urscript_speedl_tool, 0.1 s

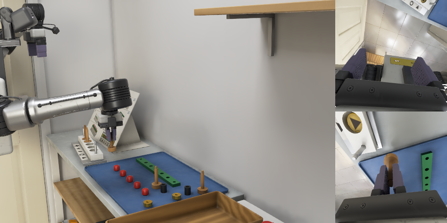R -253 479 1638, 0 100 0, 93 0 36, 11. L -562 128 1746, 0 100 0, 60 0 -80, 94. Base. Camera 596, -1 22 97, 100 3 0

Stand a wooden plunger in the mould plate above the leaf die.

speedl(in_tool([0.229, -0.076, -0.020, 0.00, 0.00, 0.00]), a=5) # right
rq_move(255) # right
speedl(in_tool([0.000, 0.000, 0.000, 0.00, 0.00, 0.00]), a=5) # left
rq_move(0) # left
set_base([0.000, 0.000, 0.00])
